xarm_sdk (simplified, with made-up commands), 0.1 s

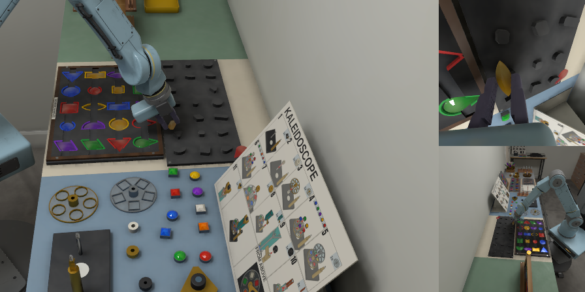R 467 -329 852, 37 -22 -90, 79 -43 43, 22. Base. Camera -188 -1061 1672, 56 48 -68, 71 -70 8
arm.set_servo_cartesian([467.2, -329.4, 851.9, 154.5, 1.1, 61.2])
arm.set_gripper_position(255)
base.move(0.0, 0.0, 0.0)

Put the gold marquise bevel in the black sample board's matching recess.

arm.set_servo_cartesian([456.3, -301.8, 854.1, 160.7, 4.3, 71.8])
arm.set_gripper_position(206)
base.move(0.0, 0.1, 0.0)
